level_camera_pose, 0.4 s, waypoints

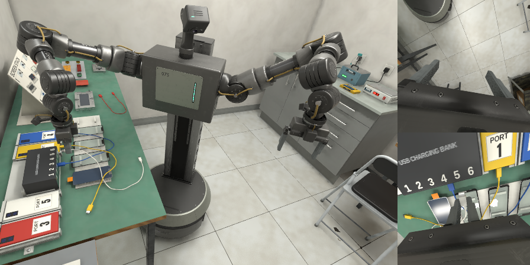R -434 676 698, -2 100 -1, -39 1 92, 15. L 417 492 610, 0 100 0, 97 0 -23, 110. Base. Camera 765, 8 60 80, 99 -14 0
R392669425498600499461501592015 L604623403500600500597500477110 B500500500

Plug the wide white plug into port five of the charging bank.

R389680424495600497459500591006 L604623402
